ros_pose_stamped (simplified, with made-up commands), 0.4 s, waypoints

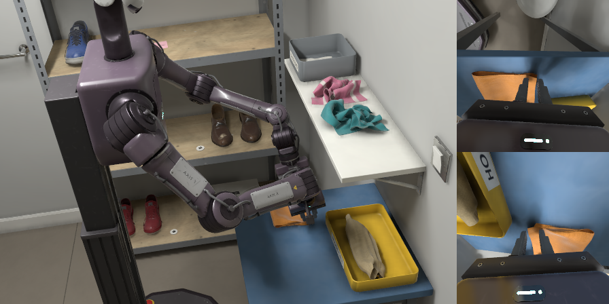R 546 -46 33, 19 34 -92, -98 0 -20, 25. L 543 67 33, 18 -35 -92, 98 1 19, 18. Base. Camera 240 -1318 1207, 4 82 -57, 99 -12 -9
right_pose: {position: {x: 0.5462, y: -0.0457, z: 0.0333}, orientation: {x: -0.706, y: 0.680, z: 0.052, w: 0.191}}
right_gripper: {position: 0.0251}
left_pose: {position: {x: 0.5434, y: 0.0675, z: 0.0325}, orientation: {x: 0.703, y: 0.683, z: -0.059, w: 0.189}}
left_gripper: {position: 0.0180}
base: {forward: 0.0000, left: 0.0000, turn_left: 0.000}

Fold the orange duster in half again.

right_pose: {position: {x: 0.5470, y: -0.0519, z: 0.0558}, orientation: {x: -0.707, y: 0.674, z: 0.031, w: 0.212}}
right_gripper: {position: 0.0262}
left_pose: {position: {x: 0.5446, y: 0.0749, z: 0.0547}, orientation: {x: 0.705, y: 0.675, z: -0.034, w: 0.214}}
left_gripper: {position: 0.0260}
base: {forward: 0.0000, left: -0.0006, turn_left: 0.000}
